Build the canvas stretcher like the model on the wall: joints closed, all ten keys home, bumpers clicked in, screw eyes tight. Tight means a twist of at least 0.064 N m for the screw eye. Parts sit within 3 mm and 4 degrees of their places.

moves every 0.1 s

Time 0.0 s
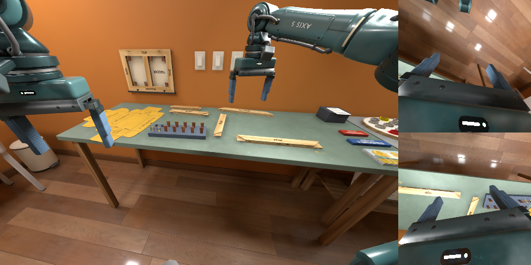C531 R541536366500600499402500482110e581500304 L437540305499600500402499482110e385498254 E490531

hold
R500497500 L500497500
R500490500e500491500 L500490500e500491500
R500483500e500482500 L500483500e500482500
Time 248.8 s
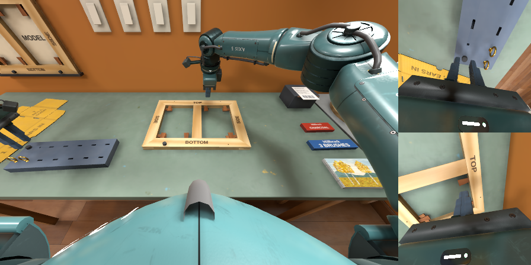C547 R509581383500597523499477597000e558519314 L345592324500600499506499400023e366533253 E500547

L500513500
L500511500
L500507500
hold
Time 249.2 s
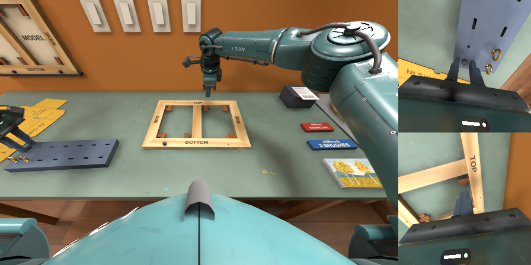C547 R509581383500597523499477597000e558519314 L345597324500600499506499400023e366533253 E500547

hold
L500500500500500501477
hold
hold
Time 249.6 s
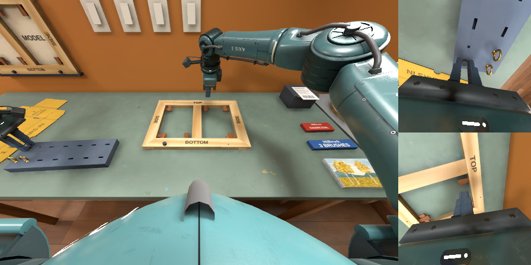C547 R509581383500597523499477597000e558519314 L345597324499600499506499400014e366533253 E500547

hold
hold
hold
R509498500 L500489500
R519496500 L502478500
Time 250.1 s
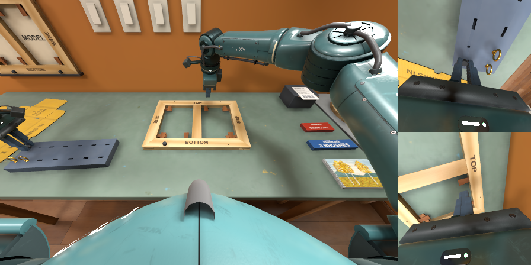C547 R510581383500597523499477597000e559519313 L345596324499600499506499400012e366533253 E500547

R533494500 L510470500
R542493500 L520470500
R550491500 L537478501
R553490500 L552488502
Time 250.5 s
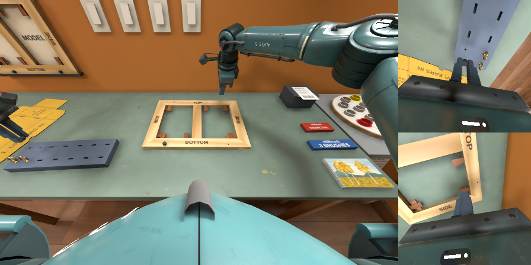C547 R526578383500597523499477597000e573516311 L353584324499600500506500400012e366533251 E500547

R551490500 L562496502500501499500
R547491500 L565500502
R536494500 L566502502e503492509
R525496500 L566502502500501499500
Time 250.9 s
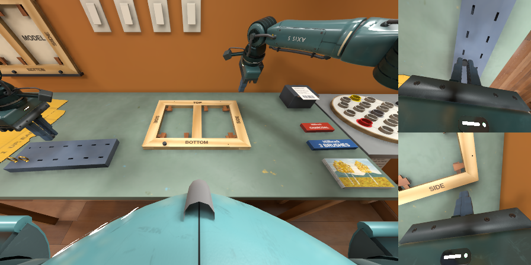C547 R544574383500597523499477597000e586515307 L376583325499600500505500400012e366531252 E500547

R512498500 L566501502
L566502501
L566501502
R500500500 L566501502500501498500e515481534
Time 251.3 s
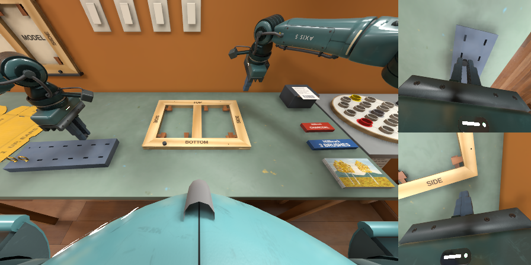C547 R549573383500597523499477597000e588515306 L406583326499600500504500400012e369526262 E500547

L567501502e518482537
L566501502500501499500e523482540
L566501501e528483542
L566501502500501499500e533484543
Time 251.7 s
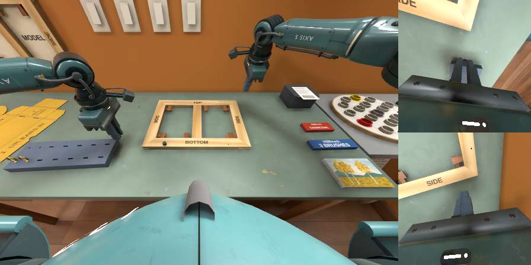C547 R549573383500597523499477597000e588515306 L434584327499600500503500400012e379518279 E500547

L566501502e537486542
L566501502500501499500e542488541
L566500501e546490538
L566501501500501499500e550492535
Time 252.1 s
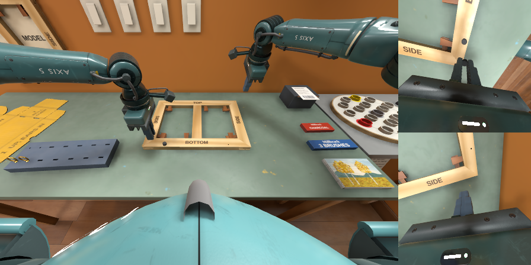C547 R549574383500597523499477597000e588515306 L461584328499600500502500400012e396513296 E500547

L565501502e553494531
L565500502
L565500501500501499500
L565500501
